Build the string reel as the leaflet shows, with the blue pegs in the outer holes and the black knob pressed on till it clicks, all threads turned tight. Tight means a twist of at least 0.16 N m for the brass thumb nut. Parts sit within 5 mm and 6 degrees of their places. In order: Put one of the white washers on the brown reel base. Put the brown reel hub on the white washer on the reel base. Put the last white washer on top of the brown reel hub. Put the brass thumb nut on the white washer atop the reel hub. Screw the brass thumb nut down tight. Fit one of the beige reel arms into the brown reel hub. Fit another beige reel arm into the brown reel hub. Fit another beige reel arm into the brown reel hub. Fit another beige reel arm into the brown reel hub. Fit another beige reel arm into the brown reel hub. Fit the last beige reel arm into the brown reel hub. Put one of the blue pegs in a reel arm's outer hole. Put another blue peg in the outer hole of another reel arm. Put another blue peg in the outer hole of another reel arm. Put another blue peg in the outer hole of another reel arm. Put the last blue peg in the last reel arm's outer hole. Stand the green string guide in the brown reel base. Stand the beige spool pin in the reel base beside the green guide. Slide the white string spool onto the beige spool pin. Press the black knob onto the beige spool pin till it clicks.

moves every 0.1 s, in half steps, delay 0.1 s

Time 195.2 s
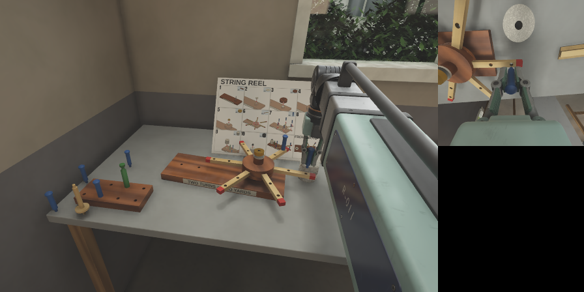C530 R564592400498600501596502472015e560537375

R498522496
R500522497
R499520499
R500520500
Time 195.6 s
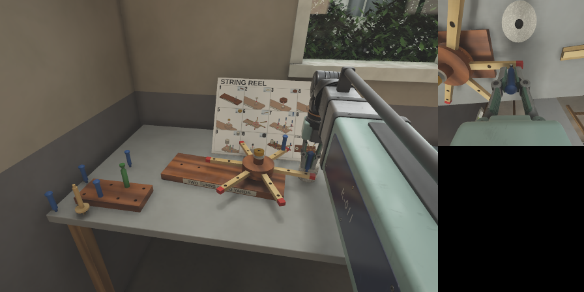C530 R564596400498600501596502472015e560540375

R500520500
R500520500
R500518500
hold
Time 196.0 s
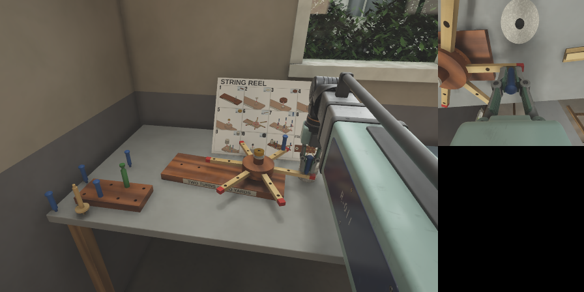C530 R564599400498600501596502472015e560542375

hold
hold
hold
R500500500500500500516
hold
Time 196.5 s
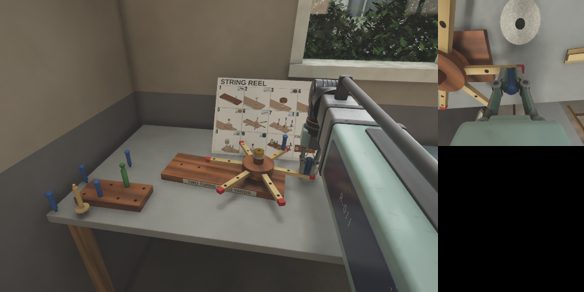C530 R564600400498600501596502472015e560543375

hold
hold
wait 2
R500492500
R500476500
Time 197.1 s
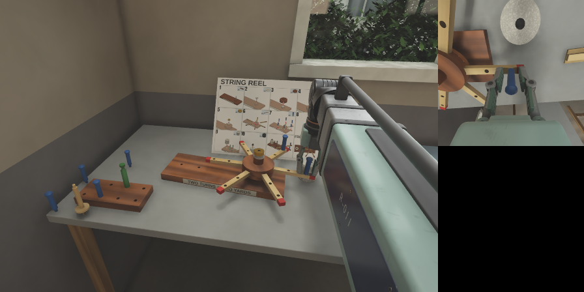C530 R564600400498600501596502472031e560543375

R500446500
R500410500
R494388500
R486380503
